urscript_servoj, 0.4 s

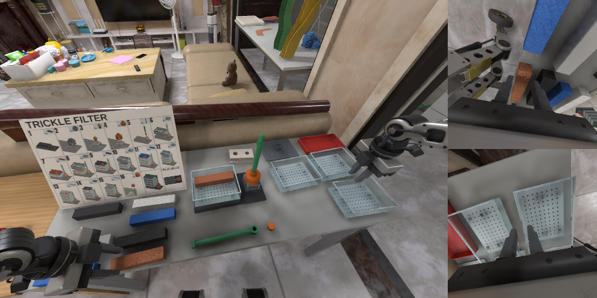R joints 91 69 -121 82 -85 60 -85, 423 -462 837, 0 0 -100, -99 -12 0, 22. L joints 68 94 -123 133 -117 33 -36, 200 275 806, 7 -36 -93, 98 20 0, 39. Torso joints 442. Base. Camera 119 -2 1314, 67 -2 -74, -3 -100 0
servoj([1.5813, 1.2005, -2.1057, 1.4298, -1.4852, 1.0546, -1.4830]) # right
rq_move(205) # right
servoj([1.1886, 1.6357, -2.1385, 2.3239, -2.0356, 0.5846, -0.6317]) # left
rq_move(165) # left
set_torso([0.442])
set_base([0.000, 0.000, 0.0000])

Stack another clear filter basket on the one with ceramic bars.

servoj([1.1666, 1.5953, -2.1581, 2.2892, -2.0791, 0.5435, -0.5924]) # left
